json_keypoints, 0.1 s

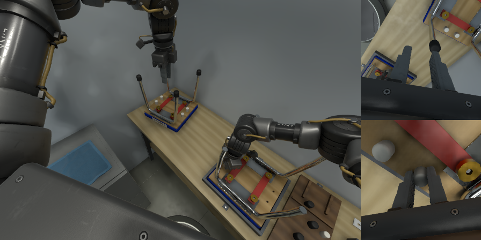R 475 -96 66, 1 -1 -100, -91 -42 0, 20. L 600 250 411, 0 -1 -100, 100 -2 0, 29. Base. Camera 122 25 754, 61 21 -76, 32 -95 0
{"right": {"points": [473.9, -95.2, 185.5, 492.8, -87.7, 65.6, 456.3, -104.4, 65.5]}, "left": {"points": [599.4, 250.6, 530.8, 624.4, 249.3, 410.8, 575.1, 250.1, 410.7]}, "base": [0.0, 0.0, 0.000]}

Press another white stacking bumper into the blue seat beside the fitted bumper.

{"right": {"points": [473.9, -95.3, 170.4, 483.8, -91.8, 50.4, 465.4, -100.2, 50.4]}, "left": {"points": [600.9, 250.4, 529.9, 625.7, 249.2, 409.9, 576.4, 250.0, 409.9]}}
